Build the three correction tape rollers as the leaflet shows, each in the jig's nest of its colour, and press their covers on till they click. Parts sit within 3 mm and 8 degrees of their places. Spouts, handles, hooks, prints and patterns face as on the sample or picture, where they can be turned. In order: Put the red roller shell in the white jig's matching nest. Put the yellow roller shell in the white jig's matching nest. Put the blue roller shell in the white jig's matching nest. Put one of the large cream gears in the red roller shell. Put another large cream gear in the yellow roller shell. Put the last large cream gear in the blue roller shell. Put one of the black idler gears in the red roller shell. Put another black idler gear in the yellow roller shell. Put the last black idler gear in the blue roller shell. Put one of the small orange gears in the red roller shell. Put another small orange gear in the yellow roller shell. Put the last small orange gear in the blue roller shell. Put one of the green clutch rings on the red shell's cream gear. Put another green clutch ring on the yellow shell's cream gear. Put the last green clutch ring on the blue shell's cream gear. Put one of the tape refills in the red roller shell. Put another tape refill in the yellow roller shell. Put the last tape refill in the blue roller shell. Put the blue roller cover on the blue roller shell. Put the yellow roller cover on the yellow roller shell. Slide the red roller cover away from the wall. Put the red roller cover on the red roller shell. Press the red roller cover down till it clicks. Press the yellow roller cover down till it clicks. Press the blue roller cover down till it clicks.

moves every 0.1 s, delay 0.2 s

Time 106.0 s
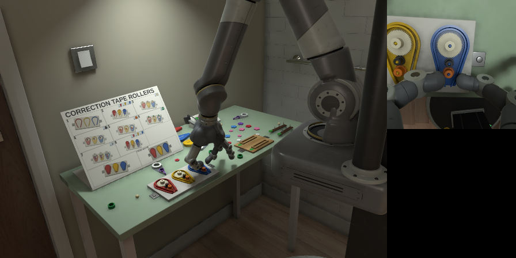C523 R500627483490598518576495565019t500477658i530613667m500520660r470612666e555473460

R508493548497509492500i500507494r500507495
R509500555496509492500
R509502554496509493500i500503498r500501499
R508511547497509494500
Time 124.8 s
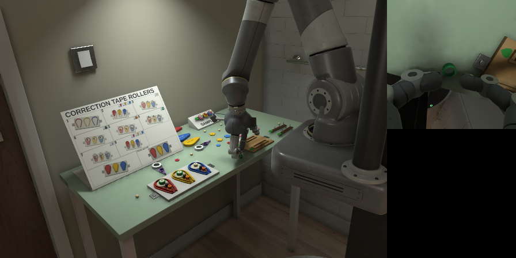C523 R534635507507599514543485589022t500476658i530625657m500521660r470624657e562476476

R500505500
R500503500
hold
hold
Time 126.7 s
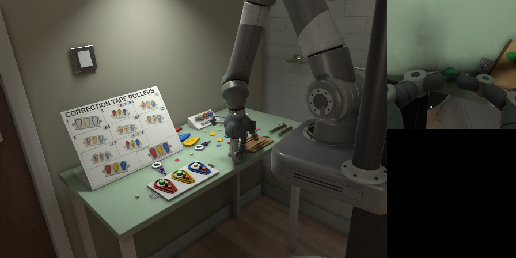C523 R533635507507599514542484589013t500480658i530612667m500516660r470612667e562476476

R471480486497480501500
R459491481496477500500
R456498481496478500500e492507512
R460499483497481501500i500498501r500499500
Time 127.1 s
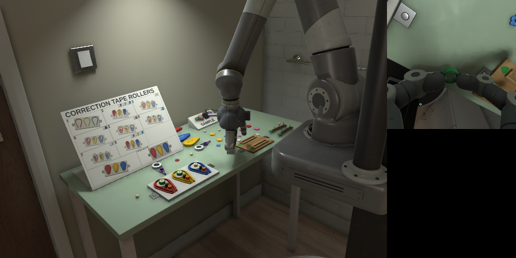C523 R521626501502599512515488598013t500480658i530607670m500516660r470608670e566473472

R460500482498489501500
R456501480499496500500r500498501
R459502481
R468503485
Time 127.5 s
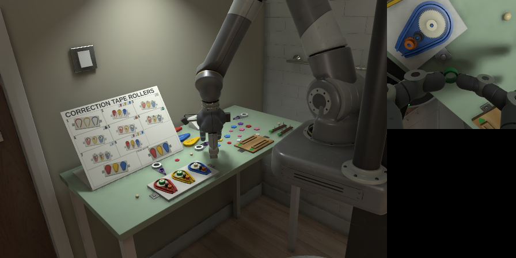C523 R503626493500600509497491600013t500480658i530605671m500516660r470607670e559477476

R479506491
R487508495
R495506498
hold
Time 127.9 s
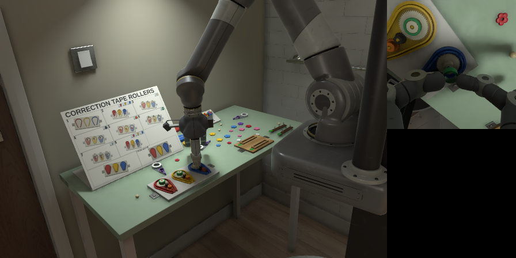C523 R492629489501600509497491600013t500480658i530605671m500516660r470606671e551481477

hold
hold
hold
hold
R501501500
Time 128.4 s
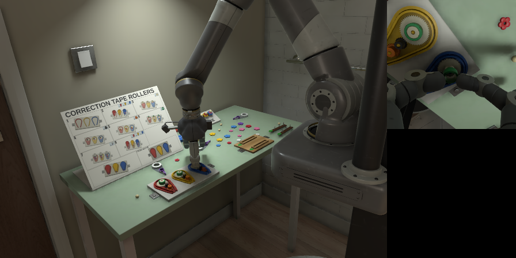C523 R492629488500600509497491600013t500480658i530605671m500516660r470606671e550481477

R501503500
R501505499
R500506500
R500506500
R500506500
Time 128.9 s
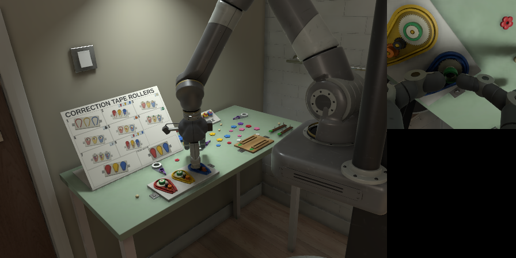C523 R492631488500600509497491600013t500480658i530605671m500516660r470606671e549482478

R500507500
R500507500
R500507500
R500506500
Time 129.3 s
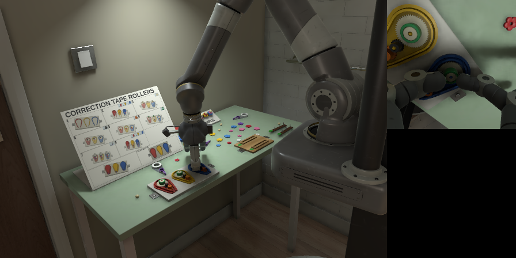C523 R492633488500600509497491600013t500480657i530605671m500517660r470606671e547483479

R501507500e498504506
Re498504506
hold
R500503500
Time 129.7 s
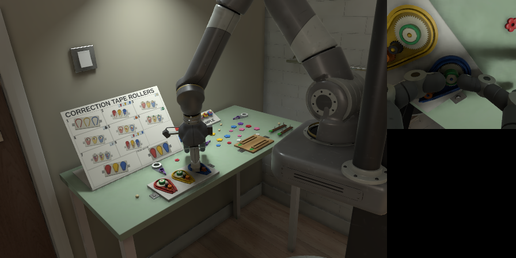C523 R492634488500600509497491600014t500480656i530605671m500517658r470606671e547483480

R501500500
R501498500
R500498500
hold
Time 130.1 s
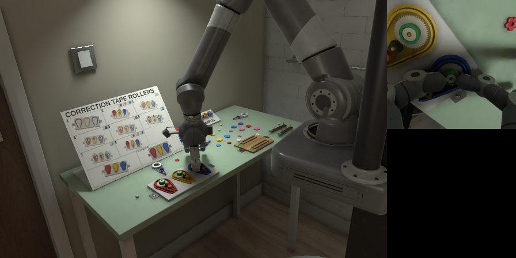C523 R492633488500600509497491600013t500480657i530605671m500517660r470606671e548483480

hold
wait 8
R500499500t500501500m500497499
Rm500499500
R500499500t500499500m500501500
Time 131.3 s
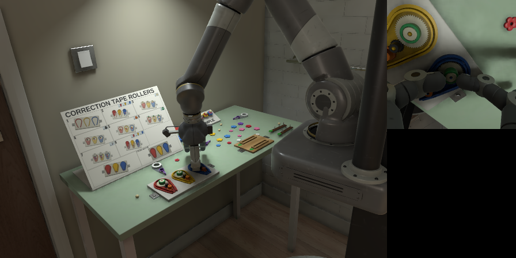C523 R492633488500600509497491600013t500480657i530605671m500517660r470606671e548483479

R500497500t500498500m500503500
R502492500t500496500m500504500
R506488502t500489500i500509494m500511500r500508495
R518486508i500514490m500511500r500513491
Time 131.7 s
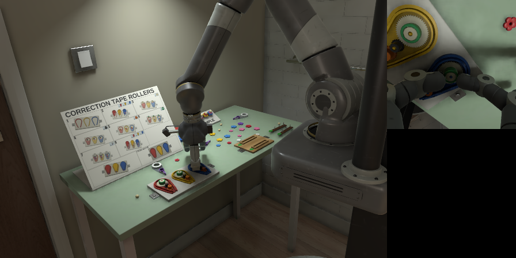C523 R492632488500600509497491600014t500479658i530605671m500517660r470606671e549482479

R531487516t500492501i500515490r500515489
R536492527t500496500i500511492r500511491
R535498538i500507494r500507494
R532501545
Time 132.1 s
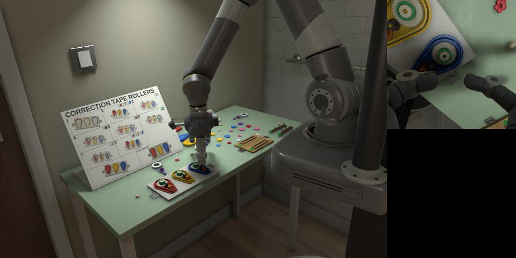C523 R502626493500600509497491600036t500469658i530619661m500529660r470619662e560477477

R529500547500500500500i500505496r500502498e521502518
R526500548i500505496r500502499e521504519
R525500549
R525500549
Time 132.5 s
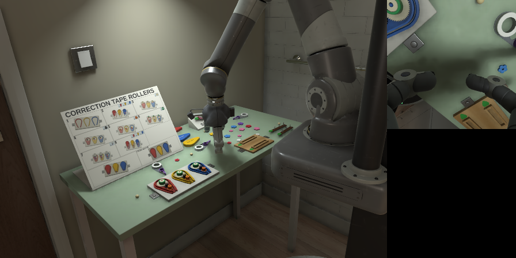C523 R516626513499600509497491600038t500468657i530621661m500529660r470624658e569477483

R525500549500499500500
R524500550500495500500
R523500550500491500500
R523500549501489499500e522514523
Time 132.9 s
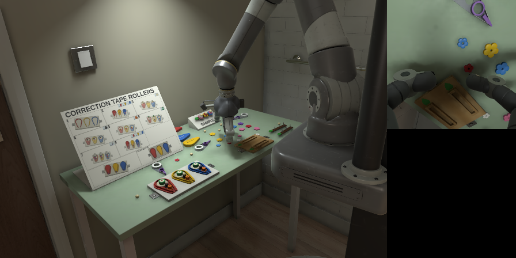C523 R527626534499600508495492600038t500468658i530624657m500529660r470625657e578481492

R523500550501489500500e522515523
R522500551500489500500e520517522
R521500551500489500500e519519522
R520500551501490500500e518520522
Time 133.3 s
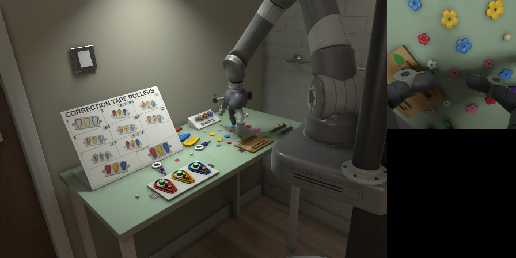C523 R536626553498600508481492598038t500468658i530625657m500529660r470625657e585486499

R520500551501490500500
R519500551500489500500
R517500552500489499500
R514500553501489499500
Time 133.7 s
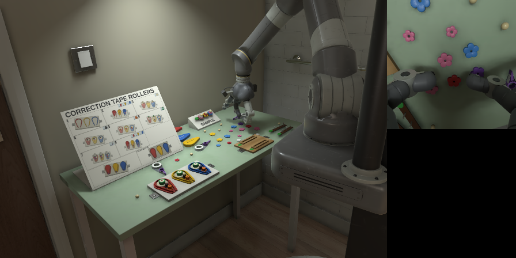C523 R547626578497600506463493593038t500468658i530625657m500529660r470625657e595498512

R510500553501489500500
R505503551501490500500
R500508546501491500500
R498513532501493500500e494533518
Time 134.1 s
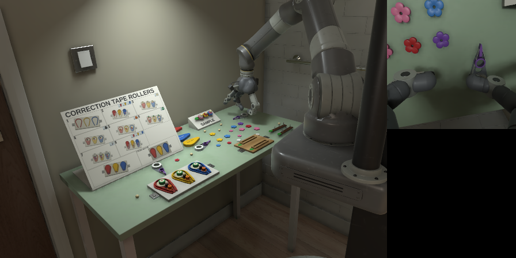C523 R553626602496600505448493585038t500468658i530625657m500529660r470625657e596512522

R498515518501496500500
R500510508
hold
hold
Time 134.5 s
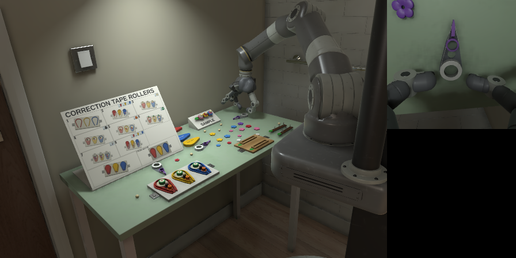C523 R553632614495600505441494580038t500468658i530625657m500529660r470625657e593524528

hold
R500505499
R500510498
R500511498
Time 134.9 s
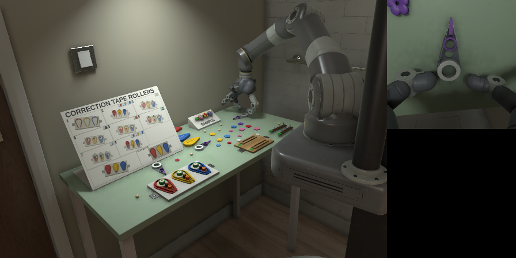C523 R553632614496600505441493580038t500468658i530625657m500529660r470625657e593523528

R500508499
R500505500
R500503500
R500502500
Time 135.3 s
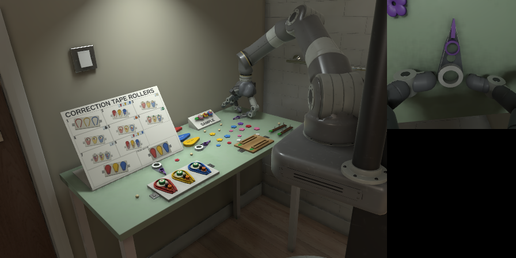C523 R553637613496600505441493580038t500468658i530625657m500529660r470625657e594525529

hold
hold
hold
Rt500505500m500495500
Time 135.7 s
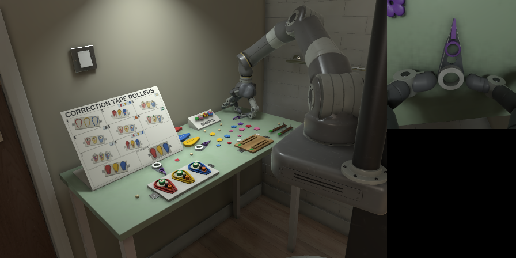C523 R553637613496600506441493580038t500468658i530625657m500529660r470625657e594525529

hold
Rt500505500m500495500
Rt500503500m500495500
Rt500498500m500499499
Rt500500499i500498501m500496498r500498502
Rt500501499i500494505m500495498r500493506
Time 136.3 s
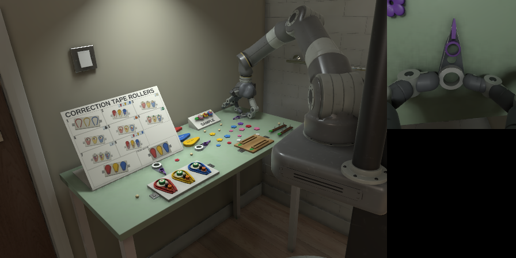C523 R553637614496600506441493580029t500472658i530625657m500525661r470625657e594525529

R500500500t500503499i500493506m500495498r500492506
Ri500492506r500492507
Ri500492506r500492506
R500497500i500492506r500492506
